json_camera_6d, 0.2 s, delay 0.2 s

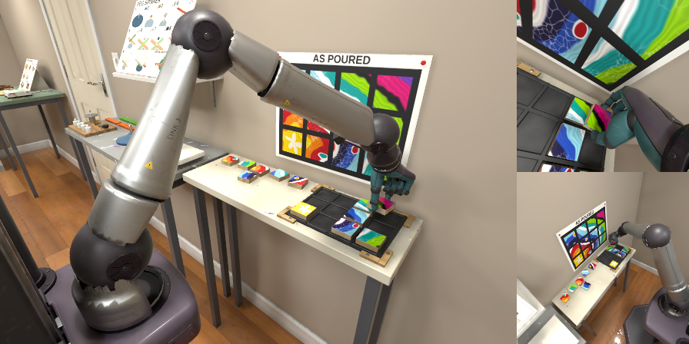R 311 74 692, 2 90 44, 77 -29 57, 29, tips 15 16 124, 15 76 125, 7 45 63, -10 43 56, -22 42 51. Base. Camera 437, -2 -89 -45
{"arm": {"position": [0.311, 0.074, 0.692], "rotation": [-0.638, -0.323, 0.699, 0.770, -0.293, 0.567], "gripper": 0.029, "thumb": [0.015, 0.016, 0.124], "index": [0.015, 0.076, 0.125], "middle": [0.007, 0.045, 0.063], "ring": [-0.010, 0.043, 0.056], "little": [-0.022, 0.042, 0.051]}, "base": [0.000, 0.000, 0.000]}

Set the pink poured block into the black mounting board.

{"arm": {"position": [0.336, 0.085, 0.689], "rotation": [-0.744, -0.283, 0.605, 0.667, -0.350, 0.658], "gripper": 0.014, "thumb": [0.016, 0.030, 0.122], "index": [0.016, 0.064, 0.123], "middle": [0.007, 0.045, 0.063], "ring": [-0.011, 0.043, 0.055], "little": [-0.022, 0.042, 0.051]}, "base": [0.000, 0.000, 0.000]}
